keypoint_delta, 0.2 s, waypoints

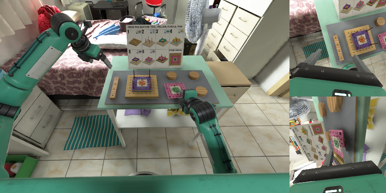R 201 485 430, -10 49 86, 5 87 -49, 30. L -224 336 511, 18 90 39, 91 -1 -41, 108. Base. Camera 558, 0 76 65, 100 0 0

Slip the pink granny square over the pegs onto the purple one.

R497532507501495502501496504 L500500500500500499500499499 B500500500
